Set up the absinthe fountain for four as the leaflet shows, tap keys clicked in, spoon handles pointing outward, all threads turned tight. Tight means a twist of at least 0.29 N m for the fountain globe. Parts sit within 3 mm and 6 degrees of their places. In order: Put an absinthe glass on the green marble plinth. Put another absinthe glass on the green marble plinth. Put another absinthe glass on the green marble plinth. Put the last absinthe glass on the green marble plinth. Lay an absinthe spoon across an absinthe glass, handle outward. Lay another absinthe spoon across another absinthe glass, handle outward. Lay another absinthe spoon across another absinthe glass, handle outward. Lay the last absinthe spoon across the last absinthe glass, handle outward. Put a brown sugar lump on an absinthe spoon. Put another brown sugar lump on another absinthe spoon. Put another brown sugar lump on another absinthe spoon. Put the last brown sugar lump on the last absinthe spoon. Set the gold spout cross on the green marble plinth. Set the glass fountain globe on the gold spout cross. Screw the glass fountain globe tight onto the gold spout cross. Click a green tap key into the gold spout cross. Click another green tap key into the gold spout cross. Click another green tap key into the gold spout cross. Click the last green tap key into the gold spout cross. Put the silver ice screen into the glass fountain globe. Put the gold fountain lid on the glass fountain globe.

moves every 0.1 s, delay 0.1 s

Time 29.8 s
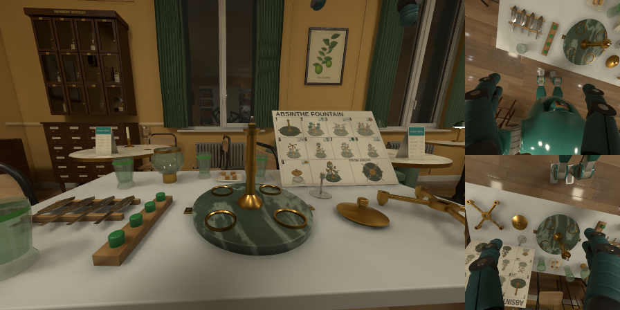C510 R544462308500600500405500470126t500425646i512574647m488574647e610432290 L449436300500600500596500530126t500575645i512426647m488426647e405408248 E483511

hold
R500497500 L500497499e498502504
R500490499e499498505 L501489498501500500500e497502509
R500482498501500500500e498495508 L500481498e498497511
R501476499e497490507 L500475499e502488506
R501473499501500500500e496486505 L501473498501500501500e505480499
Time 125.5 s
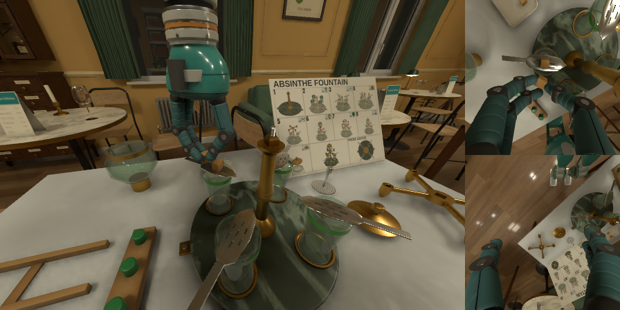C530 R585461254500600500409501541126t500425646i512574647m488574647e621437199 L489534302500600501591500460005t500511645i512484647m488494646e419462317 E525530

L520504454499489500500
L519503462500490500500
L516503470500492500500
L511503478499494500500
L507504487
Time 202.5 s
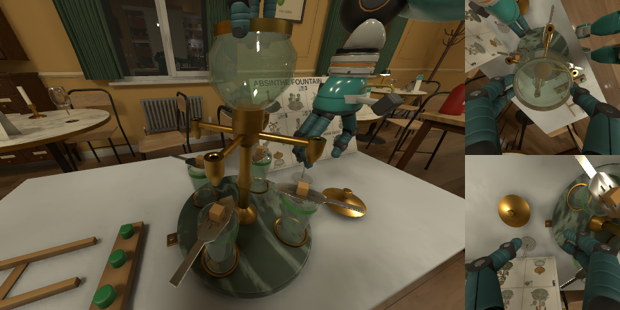C530 R545541320500600500406500467066t500458645i512541647m488541647e605476276 L505492309500600500463500407081t500550645i512452646m488452647e433446291 E501530

L500501500500506500500
hold
hold
L500501500500509500500
L500501500500517500500
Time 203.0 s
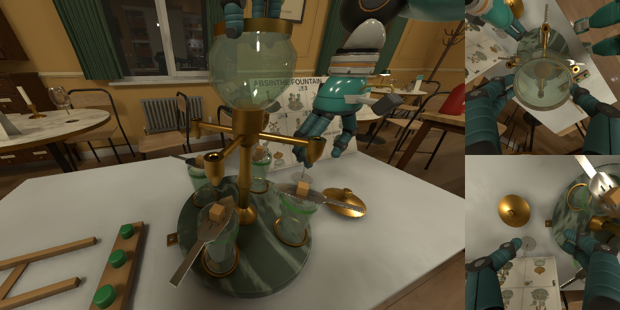C530 R545541320500600500406500467066t500458645i512541647m488541647e605476276 L505492309500600501454501411081t500550645i512452646m488452647e433446291 E501530

L500501500500521500500
L500501500500520500500
L500501500500513500500
hold
hold
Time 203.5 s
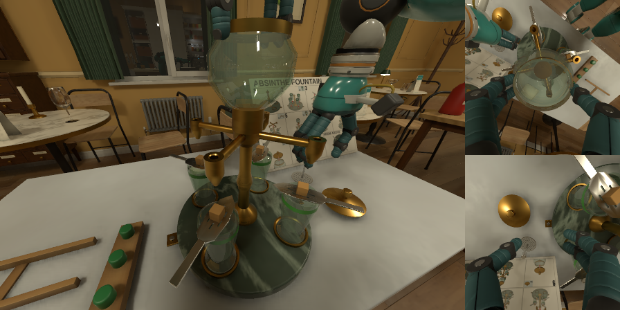C530 R545541320500600500406500467066t500458645i512541647m488541647e605476276 L505492309500600501433501426081t500550645i512452647m488452647e433447291 E501530

L500501500500510501500
L500501500500518501500
L500501500499521500500
L500501500499521500500
L500501500500514500500
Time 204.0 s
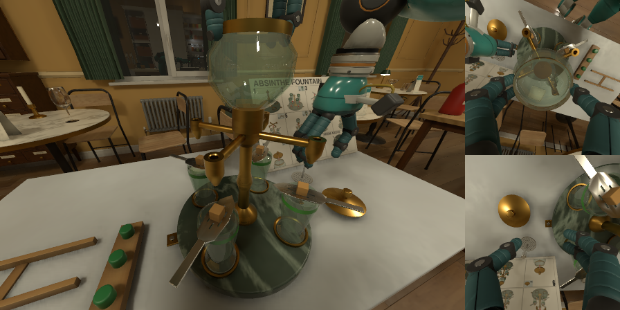C530 R545541320500600500406500467066t500458645i512541647m488541647e605476276 L505492309500600500415500447081t500550645i512451646m488452647e433448292 E501530

hold
hold
hold
L499501501500500501500t500486500i500510500m500510500
L499501501500499501500t500499500i500500501m500500501e500496499
L499501502500496500500t500502500i500499500m500499500
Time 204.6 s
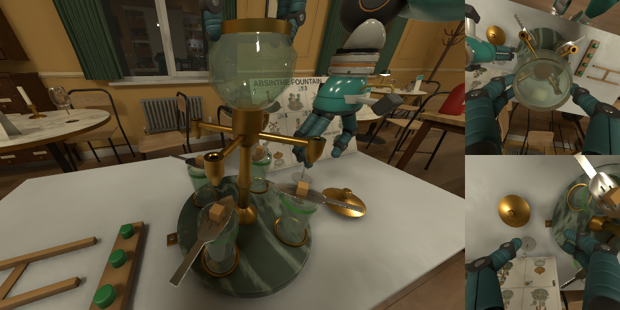C530 R545541320500600500406500467066t500458645i512541647m488541647e605476276 L505492309500600500414500449082t500551645i512452647m488452647e433448292 E501530

L499501502500491500500t500503500i500497500m500497500
L499501501500480500500t500503500i500497500m500497500
L500500500500468500500t500506500i500494500m500494500
L500500500500459500500t500505500m500494500
L500500500500454500500t500503500i500497500m500497500
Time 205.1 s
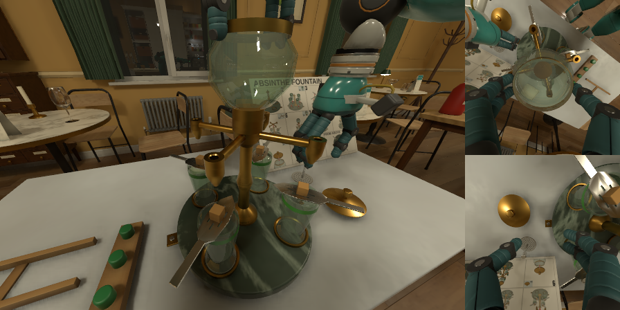C530 R545541320500600500406500467066t500458645i512541647m488541647e605476276 L505492309500600501446500416094t500557645i512445647m488445647e433446291 E501530

L500500500499452500500
L500499500500451500500t500499500
L500500500500451500500
L500500500500452500500e500492498
L500500500500452500500
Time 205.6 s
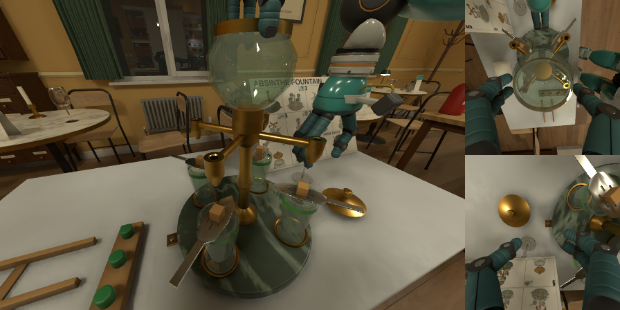C530 R545541320500600500406500467066t500458645i512541647m488541647e605476276 L505492309500600500534500406095t500557645i512444647m488444647e433443290 E501530

L500500500500453500500
L500501500500461499500
L500500500500469500500
L500500500500478500500
L500500500500486500500
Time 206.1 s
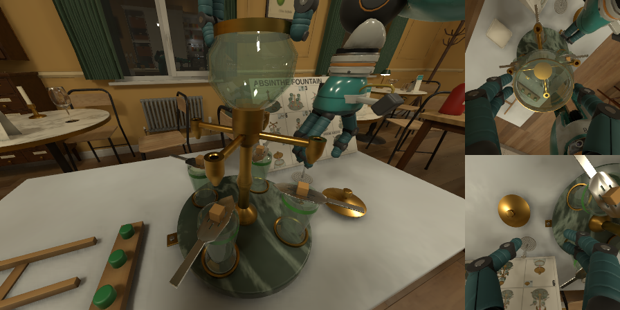C530 R545541320500600500406500467066t500458645i512541647m488541647e605476276 L505492309500600500585500447095t500557645i512444647m488444647e433441290 E501530

L500500500500493500500
hold
hold
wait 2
L500500500500507500500t500492500i500508500m500507500
L500500500500514500500t500488500i500511500m500511500
